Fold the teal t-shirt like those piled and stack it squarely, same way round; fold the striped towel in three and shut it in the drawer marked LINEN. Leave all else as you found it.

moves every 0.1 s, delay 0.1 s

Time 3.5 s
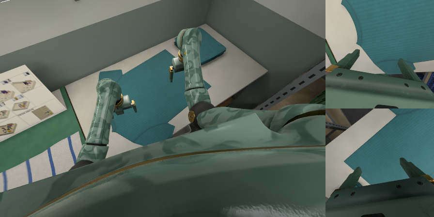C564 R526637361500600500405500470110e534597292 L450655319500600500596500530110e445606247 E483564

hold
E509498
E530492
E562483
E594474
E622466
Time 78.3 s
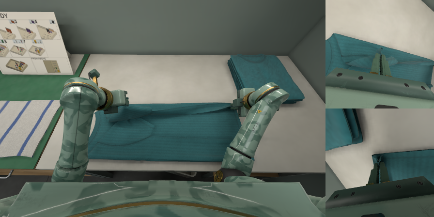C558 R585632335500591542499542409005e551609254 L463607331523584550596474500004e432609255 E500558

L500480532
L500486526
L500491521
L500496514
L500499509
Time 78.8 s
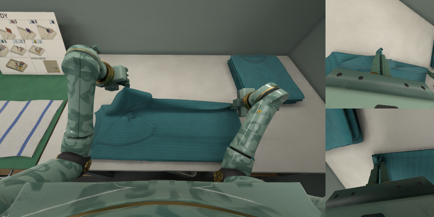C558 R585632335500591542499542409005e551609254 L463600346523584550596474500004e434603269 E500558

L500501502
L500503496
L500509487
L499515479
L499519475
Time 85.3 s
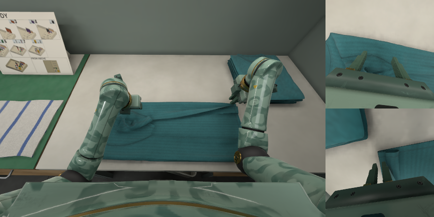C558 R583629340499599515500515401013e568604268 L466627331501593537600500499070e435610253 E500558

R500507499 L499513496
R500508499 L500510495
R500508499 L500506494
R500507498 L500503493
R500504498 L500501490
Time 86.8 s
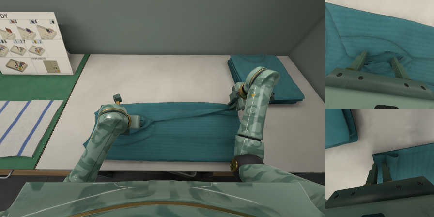C558 R583634335499599516499516401013e565607262 L466633311500593537600500499070e430612235 E500558

R500499493 L500500483496500500500e505501488
R500499492 L500500482496500500500
R500500492 L500500482497500500500
R500500492 L500501482497500500500
R500500492 L500500483496500500500
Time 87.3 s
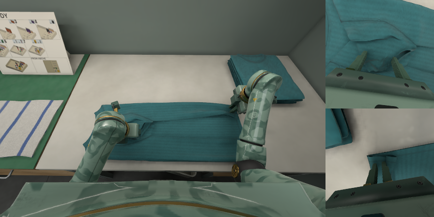C558 R583634331499599516499516401013e566608258 L465633302500595531600500499070e432612228 E500558

R500500491 L500500484496500500500
R500499491 L500500485497500500500
R500499491 L500500486497500500500
R500500491 L500500488496500501500
R500500492 L500500490496500501500
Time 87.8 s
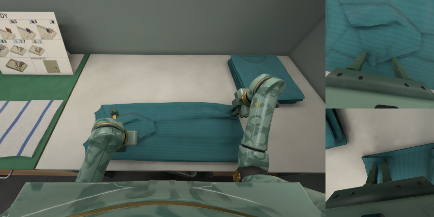C558 R583634326499599516499516401013e567609255 L465633294501597526600500499070e435612222 E500558

R500500492 L500500492497500500500
R500500491 L500499495
R500500492 L501497497
R500500492 L502493498
R500500493 L502490499501499500500e507500500
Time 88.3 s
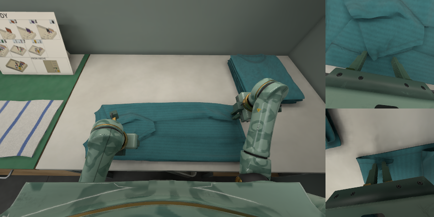C558 R583634322499599515500515401013e568611250 L466632290500598522600500499070e441612219 E500558

R500500493 L503489499502499500500e507500500
R499499494 L504489500502500500500
R500498495501501499500 L506489502502500500500
R500497495502501500500 L509490504503500500500
R500495495503500500500 L513491510505500500500
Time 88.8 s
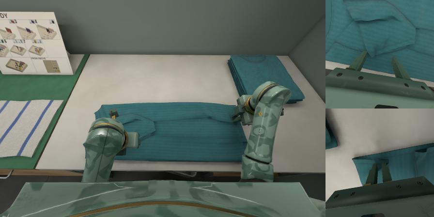C558 R583634318500599517499517401013e567611247 L468626291500597525600500500070e447612220 E500558

R500492496503500500500 L518491517505500500500e503502521
R500490497503500500500 L523491524505500500500e505502530
R500489497503500500500 L526491529505500500500e506501536
R500488497503500500500 L529491532505501500500e506499540
R500489497 L530492532505501500500e508497539
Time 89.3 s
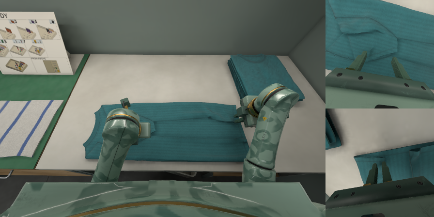C558 R583629316500597523499523403013e568612244 L480622303500594534600500500070e450612236 E500558

R500493498501500500500 L519495521
hold
L500499500501500499500
hold
hold
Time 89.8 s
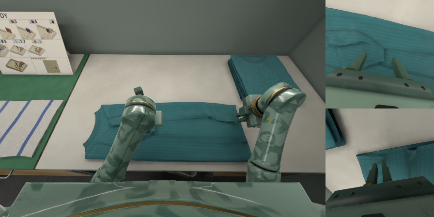C558 R583626316500597524499524403013e570612244 L487620310500593537600500500070e452612243 E500558

R500500500
hold
Re512498497
R501499500e530496493
Re539493492
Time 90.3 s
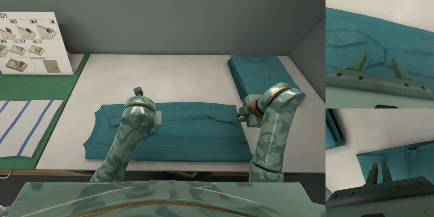C558 R583626316500597524499524403013e576611242 L487620310500593538600500499070e451612243 E500558

Re541490492
Re539488494
R500499500e538486495
Re538483497
R500499500501500501529e534482498 L500499500500500500472
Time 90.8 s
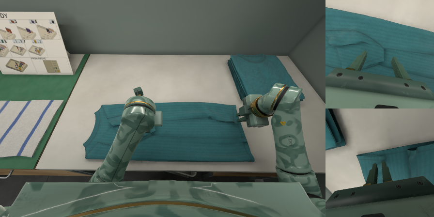C558 R583626316500597524499524403013e598604240 L487620310500593538600500499070e451612243 E500558

R495499499501502501500e518490499 L500499503500499500500
R490499499500504502500 L501499507501497500500
R487499499500505504500 L501500509501496500500
R485499498500506504500 L501500510501496500500e500498511
R483499498500507504500 L501499511501495500500e500497513
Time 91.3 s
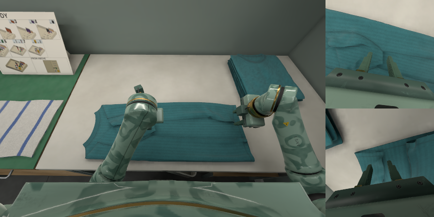C558 R579626315498597524491524403042e601602240 L487620313498592538600500504042e452611244 E500558

R482498498500507504500 L501499513501495500500
R481498498500507504500 L501499514501495500500
R479499498499508504500 L502499514501494500500
R478499498499509505500 L502499515501494501500
R477498497500509505500 L501499516501494501500
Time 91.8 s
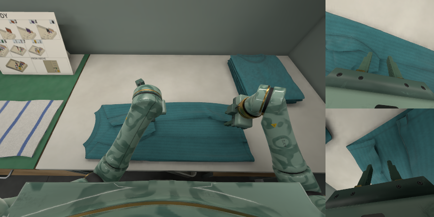C558 R567626314494597524473521406042e593605242 L488620322493592539599501516042e455609252 E500558

R477498497500509505500e487505502 L502499516501493500500
R476498497500510505500e487505502 L502499516502493500500
R476498497500510506500 L502499516502493500500
R475498497499510506500 L502498517502493500500
R476499497499510505500 L502498517501494500500e502493516
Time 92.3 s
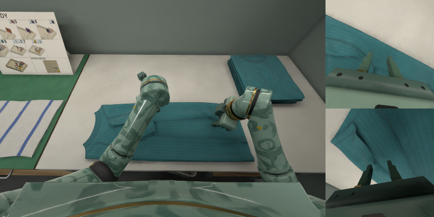C558 R555625313489596525456518412042e587608242 L489620330488591540596501528042e457607258 E500558

R476498498500510505500 L501499517501493500500e498492519
R475498498500510506500 L501499517502493500500
R476498497500510506500 L502499517502493500500
R477498497500509505500 L502499516501494500500
R477499497499509505500e482503499 L502499515501494500500
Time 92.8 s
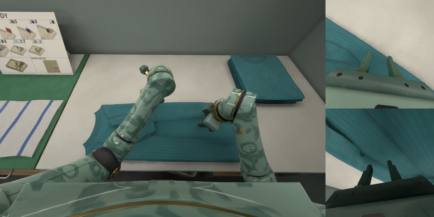C558 R540624311484595527437511423042e573612242 L490619341481590540591501541042e459601269 E500558

R478499498499509505500 L502498515501494501500
R479498498500508504500 L502498515502494501500
R480498497500508504500 L501499513502494500500
R481499497500508504500 L501499512501495500500
R483499498500507504500 L502499512501496500500
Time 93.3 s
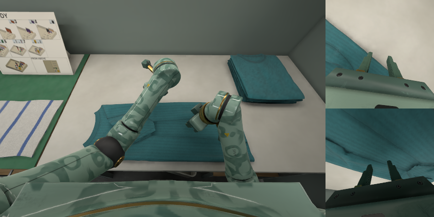C558 R530623310481594529425505434042e564612240 L490619348476589539586501551042e461598274 E500558

R485499498500506504500e485500496 L502499511501496500500
R486499498500505503500e487500496 L501499509501496500500e500493510
R488498499500505502500e487499496 L501499508501497500500
R492498499500503502500 L500499505501498500500
hold
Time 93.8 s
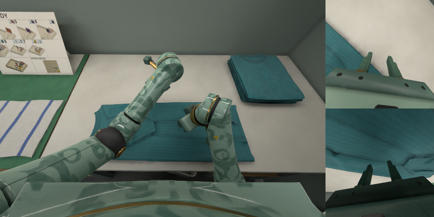C558 R522622310478593531418500442042e554612237 L491619354473588538582500557042e463593279 E500558

hold
hold
hold
R500500500e507501503
Re512501506
hold
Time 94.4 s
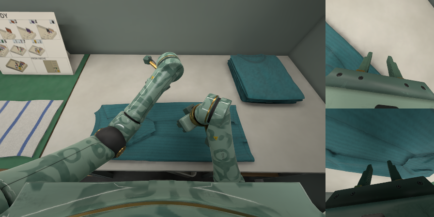C558 R522622310478593531418500442042e555613237 L491619354473588539582500557042e463593279 E500558

hold
hold
B500500498
B500499489
B501498476
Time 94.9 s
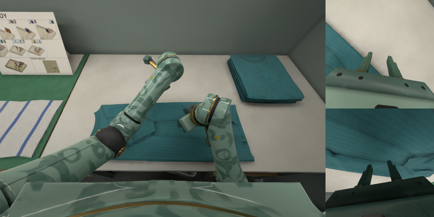C558 R522622310478593531418500442042e557613238 L491619354473588539582500557042e463593279 E500558

B501497464
B501497452
B501496442
B501495435
B502495430
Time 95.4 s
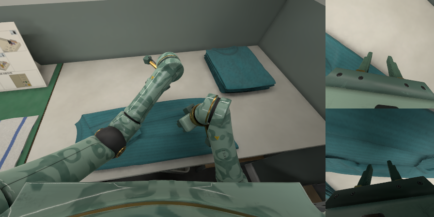C558 R522622310478593531418500442042e556613240 L491619354473588539582500557042e461593278 E500558

B502495426
B501495427
B501494429
B501495435
B501496441
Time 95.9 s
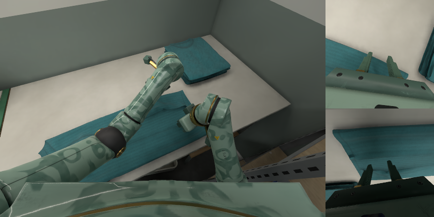C558 R522622310478593531418500442042e557613238 L491619354473588539582500557042e462593279 E500558

B501496451
B501497463
B501498475
B500499488
hold
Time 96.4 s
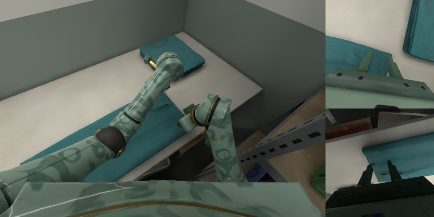C558 R522622309478593531419500442042e557613238 L491619354473588539582500557042e463593279 E500558

hold
hold
hold
R501502500 L501503501
R503504501 L502506503
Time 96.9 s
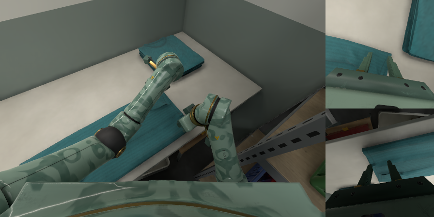C558 R522623310478593531418500442042e557613238 L491619354473588539582500557042e463593279 E500558

R504505501 L502508504
R504506501 L503509505
R504506501500501500500 L503510505
R504507501 L503510505
R504507502 L503510504
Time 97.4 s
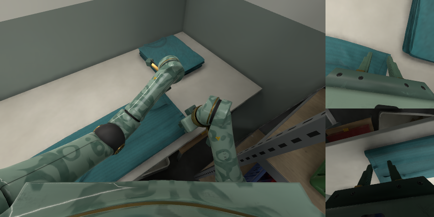C558 R525626310478593531418499443042e555613235 L493625357473588538582500557042e462591282 E500558

R503507502 L502509503
R502507501 L501509502
R502507500 L501509502
R501507500e503500497 L502508501
R501506500e506501499 L501507501
